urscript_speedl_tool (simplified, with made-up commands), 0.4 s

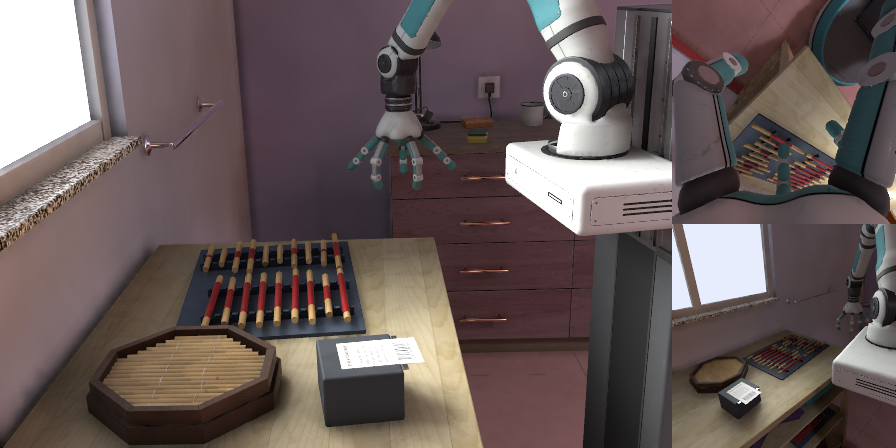R 123 440 1675, 0 100 0, -18 0 -98, 124, tips 0 -72 147, 113 -37 129, 41 55 147, -41 55 147, -113 -37 129. Base. Camera 588, -1 31 95, 100 4 0

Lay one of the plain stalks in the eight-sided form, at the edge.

speedl(in_tool([-0.119, 0.091, 0.017, 0.00, 0.00, 0.64]), a=5)
rq_move(103)
set_thumb([0.000, 0.025, 0.000])
set_index([0.000, 0.000, 0.000])
set_middle([-0.020, -0.026, 0.000])
set_ring([0.019, -0.026, 0.000])
set_little([0.000, 0.000, 0.000])
set_base([0.000, 0.000, 0.000])
